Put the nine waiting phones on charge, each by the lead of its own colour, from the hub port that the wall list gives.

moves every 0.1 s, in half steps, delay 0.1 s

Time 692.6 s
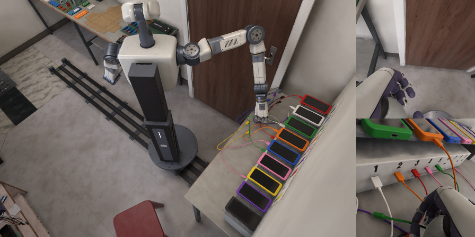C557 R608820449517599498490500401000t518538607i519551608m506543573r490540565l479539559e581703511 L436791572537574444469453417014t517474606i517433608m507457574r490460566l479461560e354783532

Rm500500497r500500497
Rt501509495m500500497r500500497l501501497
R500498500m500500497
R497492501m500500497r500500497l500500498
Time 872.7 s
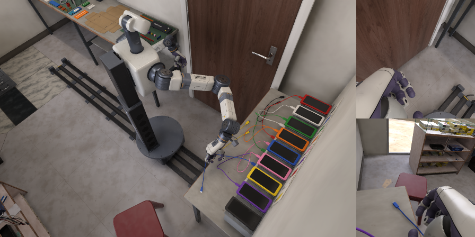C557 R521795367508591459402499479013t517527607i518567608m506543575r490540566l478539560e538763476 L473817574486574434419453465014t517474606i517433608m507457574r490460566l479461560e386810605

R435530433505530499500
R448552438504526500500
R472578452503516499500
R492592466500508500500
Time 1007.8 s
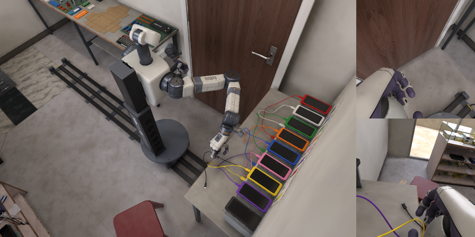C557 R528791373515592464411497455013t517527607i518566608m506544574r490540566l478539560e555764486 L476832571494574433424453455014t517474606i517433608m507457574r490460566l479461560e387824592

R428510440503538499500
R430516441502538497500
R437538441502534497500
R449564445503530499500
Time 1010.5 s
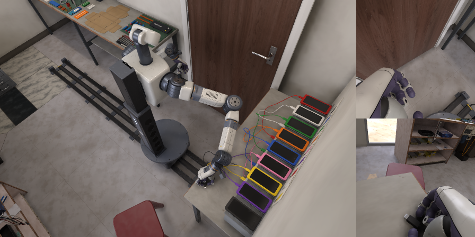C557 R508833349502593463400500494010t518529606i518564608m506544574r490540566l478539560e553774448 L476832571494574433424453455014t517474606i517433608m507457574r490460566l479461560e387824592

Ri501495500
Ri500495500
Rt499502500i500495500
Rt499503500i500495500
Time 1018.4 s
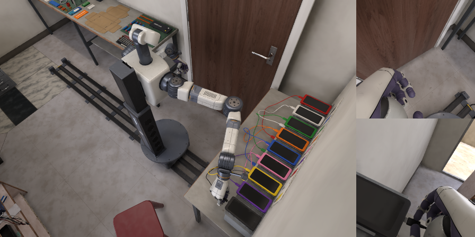C557 R530797320523594476437496423001t516536607i518558609m506545563r490543556l478542551e550757432 L476832571494574433424453455014t517474606i517433608m507457574r490460566l479461560e387824592

R515504495
R516504493i508470473
hold
Rt508527479i509469472
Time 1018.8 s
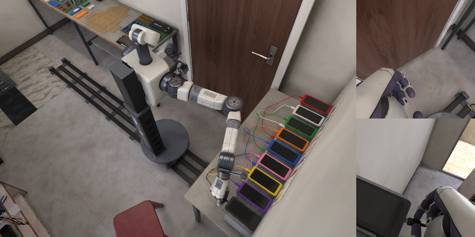C557 R530797319525594475435496424000t515537606i518559609m506545563r490543556l478542551e550757432 L476832571494574433424454455014t517474606i517433608m507457574r490460566l479461560e387824592

hold
hold
R515506497490508501500
R516506500482518503500
R519504499486514504500
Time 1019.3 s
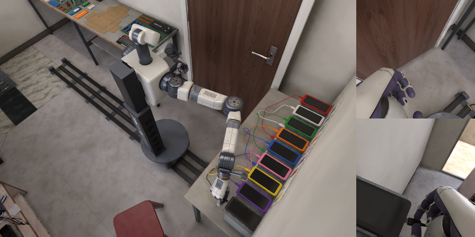C557 R530797319524593472434495425000t515537606i518559609m506545563r490543556l478542551e550758433 L476832571494574433424454455014t517474606i517433608m507457574r490460566l479461560e387824592

R517504494
R518504489
R518504489500500500500t508525481i509468471
Rt507526479i508468472
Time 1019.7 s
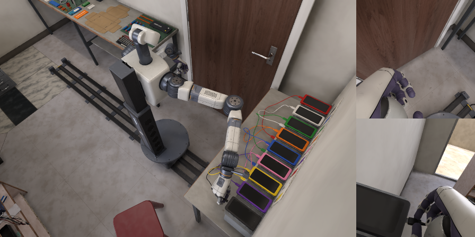C557 R531797319520591465429489430000t515538605i518560610m506545563r490543556l478542551e551760435 L476832571494574433424454455014t517474606i517433608m507457574r490460566l479461560e387824592

hold
Rt506525481
R509504496t506524483
Rt506522485
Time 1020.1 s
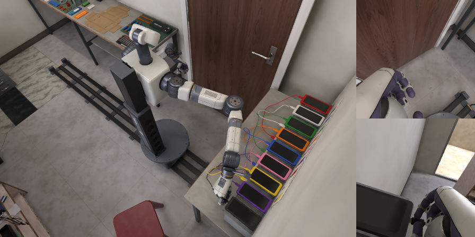C557 R532797319520591464429489431000t515541602i518562610m506545563r490543556l478542551e551760435 L476832571494574433424453455014t517474606i517433608m507457574r490460566l479461560e387824592

hold
Rt507521486i508466470
Rt506519489i507469476
R502504497t502508496i502485492
R498502496500500500500t500499500i500501500
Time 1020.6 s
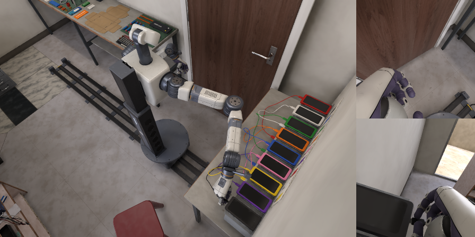C557 R532797319520591464429489431000t515541602i518562610m506545563r490543556l478542551e551760435 L476832571494574433424453455014t517474606i517433608m507457574r490460566l479461560e387824592

R497504498t500498500i500503500
R497504498t500496502i500506500
R497502498t500496500
hold
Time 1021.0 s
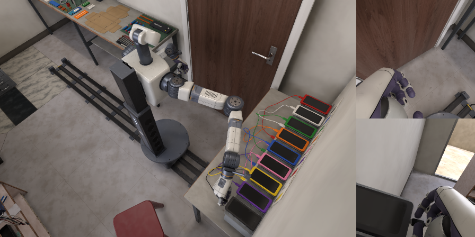C557 R532797318520591464429488431002t514538603i518564610m506545563r490543556l478542551e551760435 L476832571494574433424453455014t517474606i517433608m507457574r490460566l479461560e387824592

R495500501509494496500
R491502504520486489500t501498501i500499499m500499504r500498502l500499501
R488502505518482489500t502497502i500498498m500499506r500499504l500499503
R490502506508484493500t503496503i500497498m500500506l501497504
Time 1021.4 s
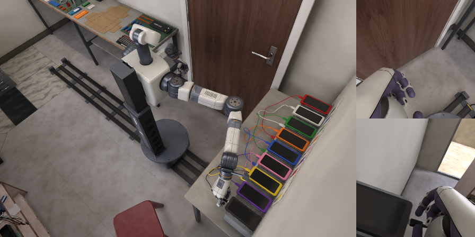C557 R531797319524593471432495427006t514535603i518567610m506545563r490542557l478541551e550758432 L476832571494574433424453455014t517474606i517433608m507457574r490460566l479461560e387824592

R494502506501490498500m500500506r500498504l501499505
Rm500499505r500499505
Rt500499501m500500502r500499505l500500503
Rt500499501m500500502
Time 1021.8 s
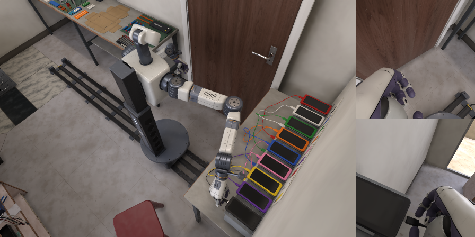C557 R530798320529593477437500422008t517531606i518564608m506544572r490540563l479539557e550756431 L476832571494574433424453455014t517474606i517433608m507457574r490460566l479461560e387824592

R500500500500498500500m500500502l500500502
R500502500498496496500
R498506499495492493500
R498508499493490492500
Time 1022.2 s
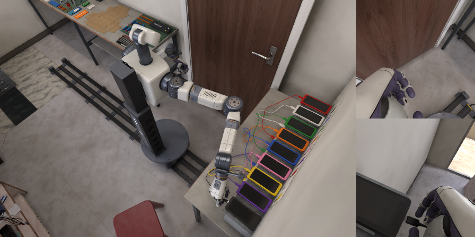C557 R530798320530592476439500421009t517530607i518564608m506544574r490540566l478539559e550756431 L476832571494574433424453455014t517474606i517433608m507457574r490460566l479461560e387824592

R499506497493490492500
R500504500495494493500
hold
R500500500
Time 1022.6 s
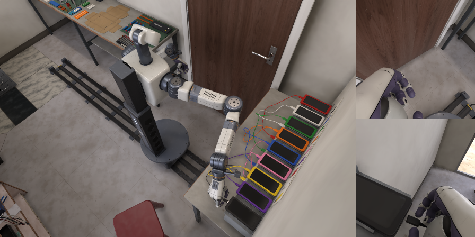C557 R530799319537589475444500417009t517530607i518564608m506544574r490540566l478540559e550755431 L476832571494574433424453455014t517474606i517433608m507457574r490460566l479461560e387824592

hold
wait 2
Rt501505500i501494500
hold
Rt500504500i500494500
